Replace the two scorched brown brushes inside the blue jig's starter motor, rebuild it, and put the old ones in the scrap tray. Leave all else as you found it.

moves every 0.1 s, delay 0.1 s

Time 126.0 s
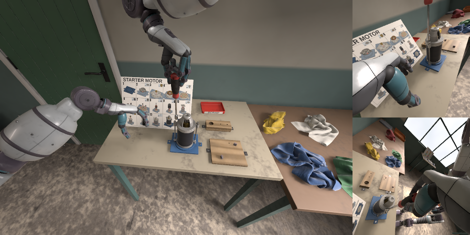C544 R496556362494598482585496448011t524537653i524582654m509555579e554476314 L449619361523595480434500425084t522494653i533390655m509390654e350598267

hold
hold
hold
hold
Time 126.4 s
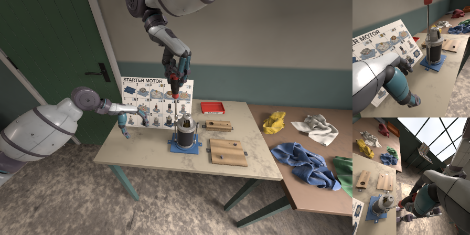C544 R496556363493598482582495443011t524537653i524582654m509555579e553474313 L449619361524595480434500425084t522494653i534390655m509390654e350598267

hold
R501503500499500502500
R502506500498500503500
R502509501
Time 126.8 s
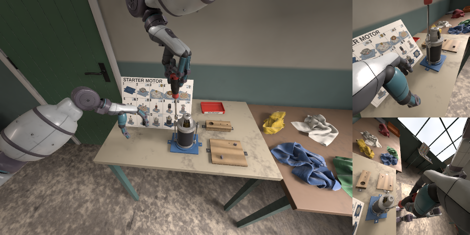C544 R496556363493598482582496444011t524537653i524582654m509555579e553474313 L449619361524595480434500425084t522494653i533390655m509390654e350599268

R501508501499496501500
R500505500500476500500e496497498
R499505500500453500500e498490493
R498504500500440500500e504485490
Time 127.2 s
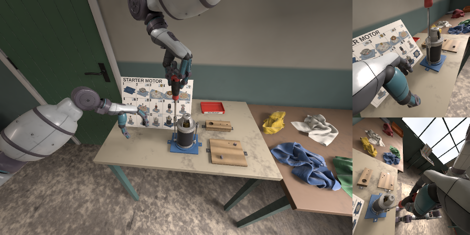C544 R497558363493598479589497454011t523537652i524582654m509555579e554475313 L449619361523595480434500425084t522494653i534390655m509390654e350598267

R499504500500437500500e515482487
R500504500501437500500e526483486
R501503499501437500500e540490488
R500503499501437500500e557505494
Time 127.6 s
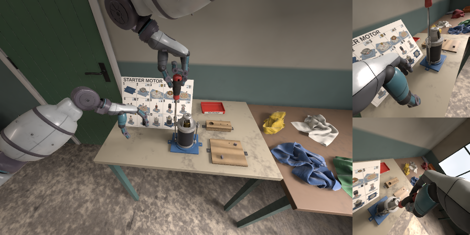C544 R498558363512598482589497546011t522537652i524582655m509555579e564468308 L449619361524595480434500425084t522494653i533390655m509390654e350599268

R500503500501437500500
R501503500501437501500e570513488
R501502499500437501500e572515483
R501502498500440501500
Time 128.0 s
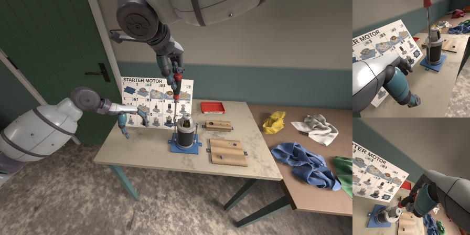C544 R497558363521598498521497598011t522537652i525582655m509555579e590472303 L449619361524595480434501424084t522494653i534390655m509390654e350599267

R501502498500443501500e567530484
R501502498500449501500
R501502499500455502500e547531488
R500502499499459502500
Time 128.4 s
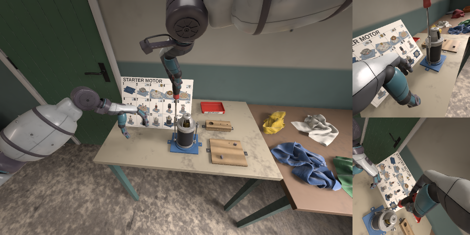C544 R497557363517598512454497589011t523537652i525582654m509555579e608481299 L449619361524595480434500424084t522494653i534390655m509390654e350598267

R500502499499461501500
R501502499499463501500e522530499
R501502499499464500500
R501502500499465500500
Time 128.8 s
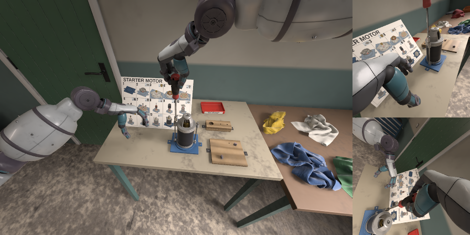C544 R497557363507598519415496552011t523537652i524582654m509555579e621492296 L449619361524595480434500425084t522494653i533390655m509390654e350598268

R501502499498464500500
R501502499498464500500
R500502499498463500500e494537518
R500501499498460500500
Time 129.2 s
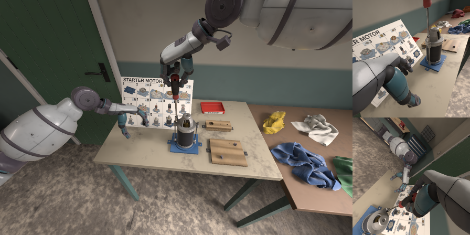C544 R497557362497598520400496505011t523537652i524582654m509555579e624508301 L449619361523595480434500425084t522494653i534390655m509390654e350598268

R500501499499455499500e475532527
R500501499499454500500e470525527
R499501499499469500500
R499499500499487499500
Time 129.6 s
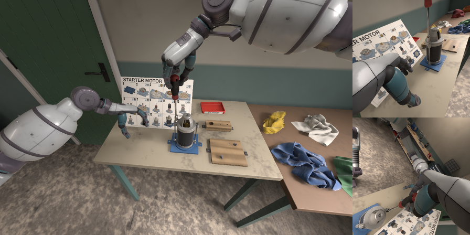C544 R497557361485598515418496443011t522537652i525582655m509555579e614521311 L449619361523595480434500425084t522494653i534390655m509390654e350598267

R500493499
R500487499499503499500
R499487500499520500500e513484488
R499494502500539500500t506541482e525475477
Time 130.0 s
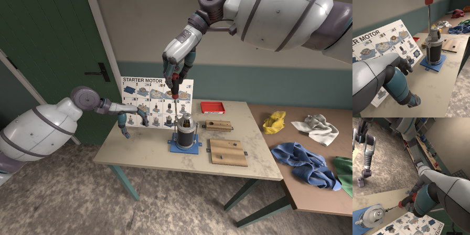C544 R497553361486598514419496442011t522537652i525582655m509555579e615518310 L449619361524595480434500425084t522494653i534390655m509390654e350598267

R500497502501547500500e528470473
R500498500501543501500e521467474
R500499500501539501500
R499500502501538501500e504457479
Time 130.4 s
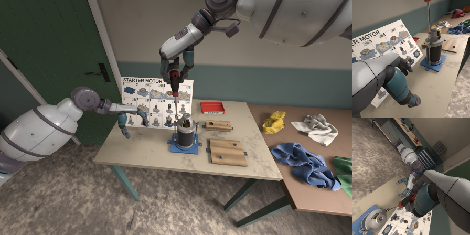C544 R497553362496598518400497492011t523537652i525582655m509555579e621509303 L449619361524595480434500425084t522494653i534390655m509390654e350599268

R499499502501537501500
R499499501501535500500
R500500501501535500500
R500500501502536500500e484475498
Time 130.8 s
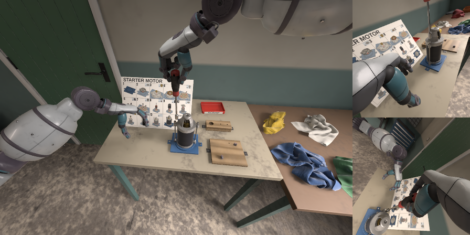C544 R497554363506598517412497548011t523537652i525582655m509555579e620488295 L449619361524595480434500425084t522494653i533390655m509390654e350599268

R499500501502537500500e484488506
R499500502501539500500
R499500503501543500500
R499500502501548499500e451469512
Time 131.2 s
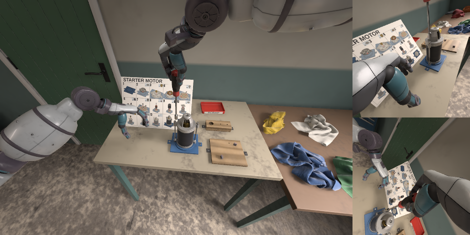C544 R497554363513598512449497586011t523537652i525582655m509555579e610482298 L449619361523595480434500425084t522494653i534390655m509390654e350598267

R499500501501553498500e440466513
R499499501501558498500
R500501501501562498500t507541482e429479517
R500501501501563498500e429486516
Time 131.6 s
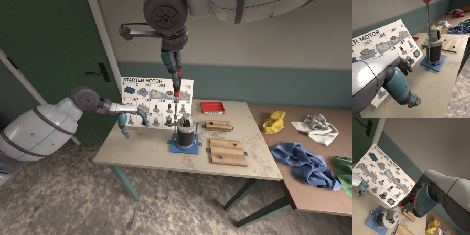C544 R498554363517598500511498599011t523537652i525582655m509555579e593473303 L449619361523595480434500425084t522494653i534390655m509390654e350599268

R500501501500563498500
R500501500500563498500e444504516
R500501500500563498500
R500501500500562498500e462512514
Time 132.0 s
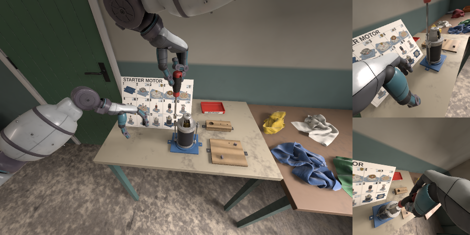C544 R498555363510598485589498545011t525537653i525582655m509555579e565472310 L449619361523595480434500425084t522494653i534390655m509390654e350598267

R500501499499558499500
R500501499499547499500
R500501500499536499500e491509506
R499501500499530500500
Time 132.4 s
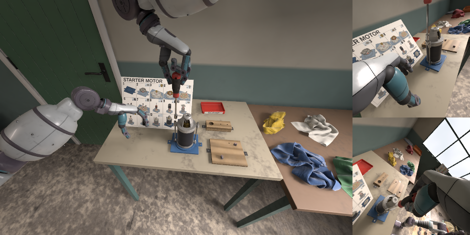C544 R497556363499598482598497478011t525537653i525582655m509555579e559477314 L449619361523595480434500425084t522494653i533390655m509390654e350598267

R499500499499527500500e488491495
R500500499499518500500e486485491
R500498500500508500500
hold
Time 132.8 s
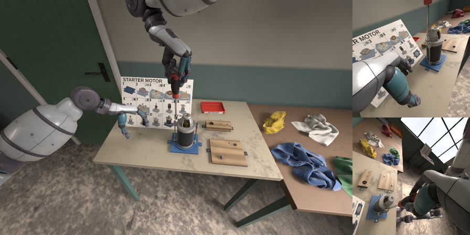C544 R496556362492598482583497445011t525537653i525582655m509555579e554474313 L449619361524595480434500425084t522494653i533390655m509390654e350598267

hold
hold
R500500500
hold
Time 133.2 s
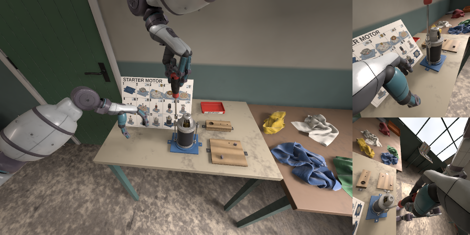C544 R497556362492598482582497444011t525537653i525582655m509555579e554474312 L449619361524595480434500425084t522494653i533390655m509390654e350598267

hold
R500503500499500501500t503541482
R500506500498500502500
R501509500498500502500
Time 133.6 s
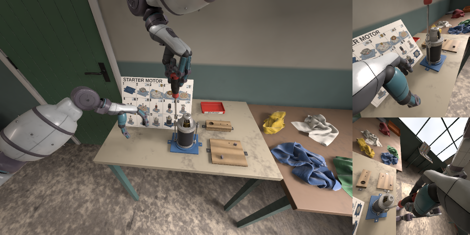C544 R496556362491598482583497444011t525537653i525582655m509555579e554474313 L449619361524595480434500425084t522494653i534390655m509390654e350598268

R500508500499496501500
R500505500500476500500e498497498
R500505500500453500500e498490494
R499504500500440500500e505485490
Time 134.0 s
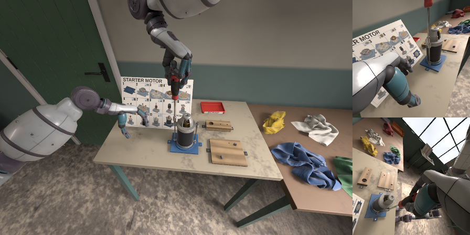C544 R497558363492598480589498454011t523537652i524582654m509555579e554475313 L449619361523595480434500425084t522494653i533390655m509390654e350598268

R499504500501437499500e515484488
R500503500501437500500e526484486
R501503500500437500500
R501503500500437500500e555505494
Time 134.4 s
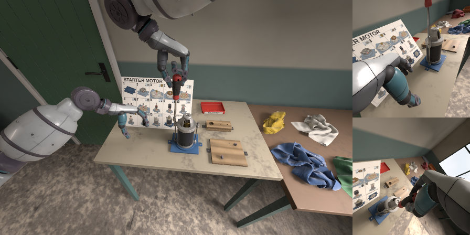C544 R497558363509598481593498536011t523537652i524582655m509555579e560469309 L449619361524595480434500425084t522494653i533390655m509390654e351599268

R501503500501437500500
R501502500501437501500
R501502499501437501500e571516484
R500502498501440501500
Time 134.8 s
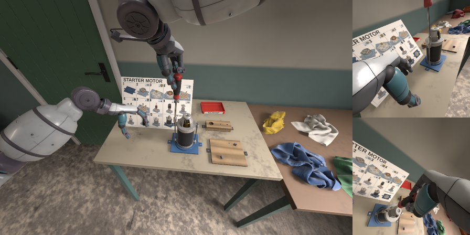C544 R498558363521598495531498595011t522537652i525582655m509555579e583472305 L449619361524595480434501424084t522494653i534390655m509390654e350599267

R500502497500443501500e566527483
R501502499500449501500
R501502499500455502500e546530488
R500502499499459502500
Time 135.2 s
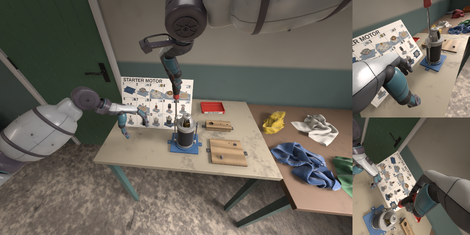C544 R497557363517598513447498585011t523537652i525582655m509555579e612484298 L449619361524595480434500424084t522494653i534390655m509390654e350598268

R500502499499462501500
R501502499499463501500t506541482
R501502499499464501500e518532502
R501502500499465501500
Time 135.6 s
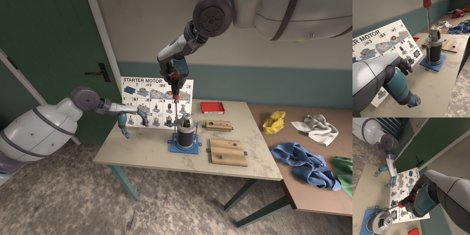C544 R497557363509598519415498552011t523537652i525582655m509555579e620493297 L449619361524595480434500425084t522494653i534390655m509390654e350599268

R500502500499464500500
R500501499499463500500
R500501499499463500500e494538518
R501501499499460500500
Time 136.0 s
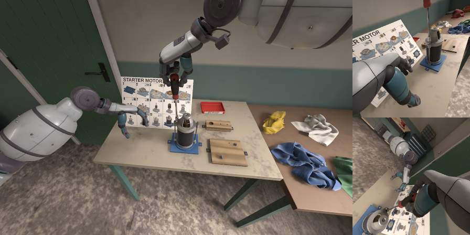C544 R497557362497598520400497498011t523537652i525582655m509555579e623511303 L449619361523595480434500425084t522494653i533390655m509390654e350598267

R501501498498455500500e477531525
R500501498498454500500
R499501499499469500500
hold
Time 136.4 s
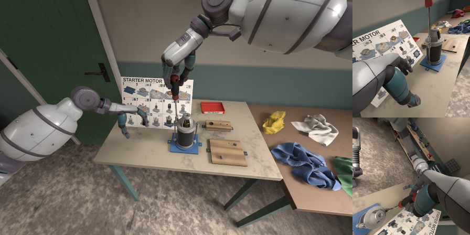C544 R497557361486598515418497443011t523537652i525582655m509555579e614522312 L449619361523595480434500425084t522494653i534390655m509390654e350599267

hold
hold
R500493500
R499487501e496490501
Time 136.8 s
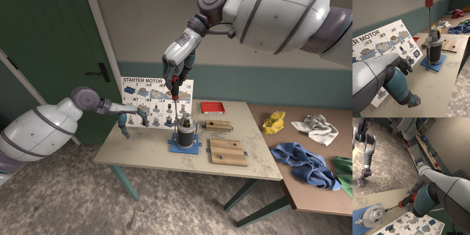C544 R497557361486598514421497439011t523537652i525582655m509555579e613522313 L449619361524595480434500425084t522494653i534390655m509390654e350599268

R499487501
hold
hold
hold
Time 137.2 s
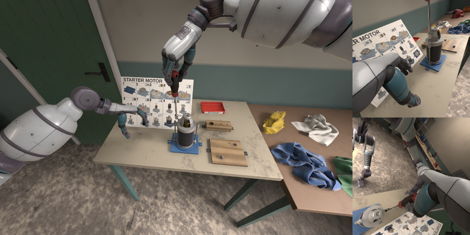C544 R497553361486598514421497439011t523537652i525582655m509555579e613519312 L449619361524595480434500425084t522494653i534390655m509390654e350598267

hold
hold
R500500500
hold
Rt507541482
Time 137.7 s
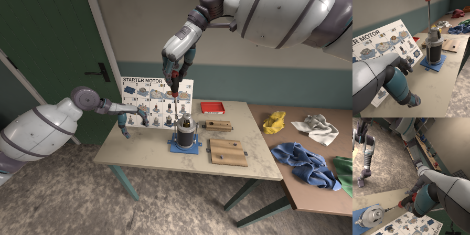C544 R497553361486598514421497439011t523537652i525582655m509555579e613520312 L449619361524595480434500425084t522494653i533390655m509390654e350598267

hold
hold
R500501501500520499500
R499501502500540499500e526477477
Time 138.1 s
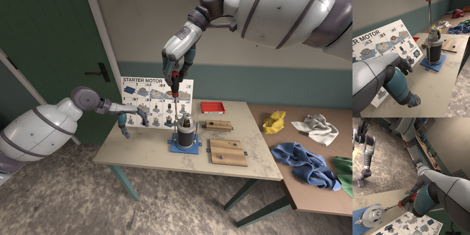C544 R497553361486598514421497439011t525537653i525582655m509555579e613520312 L449619361524595480434500425084t522494653i533390655m509390654e350598267

R500499501501548500500
R500497500501544501500e520464474
R499499501501540502500
R499500503501538501500e505460480
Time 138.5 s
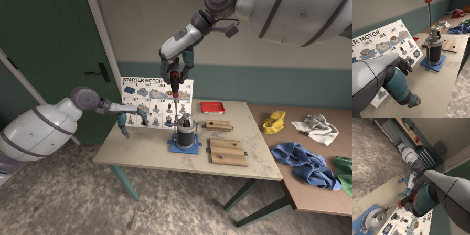C544 R497553362498598519400498499011t526537653i525582654m509555579e622505301 L449619361524595480434500425084t522494653i534390655m509390654e350599268

R499499502501537501500
R500498501501536501500e491456485
R500500500501536501500t503541482
R500499501502537500500e484476499
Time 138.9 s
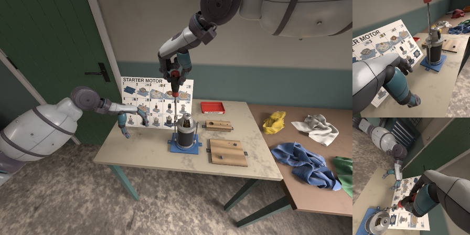C544 R497554363506598517410498543011t526537653i525582654m509555579e621493296 L449619361524595480434500425084t522494653i533390655m509390654e350598267

R499499501502538499500e484500513
R499500503501539500500e482514522
R500501503501543500500
R500500502501549500500
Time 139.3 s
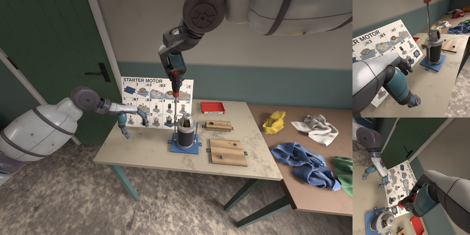C544 R497554363514598512443498582011t525537653i525582654m509555579e615490300 L449619361523595480434500425084t522494653i533390655m509390654e350598268

R499498500501554499500e443472518
R498499500501559498500
R499500501501561498500e430475517
R500501502500561498500e431478513
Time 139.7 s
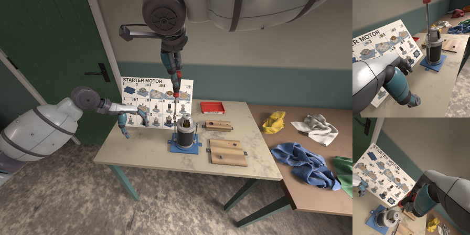C544 R498555363517598497524498597011t525537653i524582654m509555579e589481310 L449619361523595480434500425084t522494653i534390655m509390654e350599268

R501499502500561498500e436487512
R500500500500562498500e441489508
R500500499500562498500e448493506
R499498499500563498500e459501507
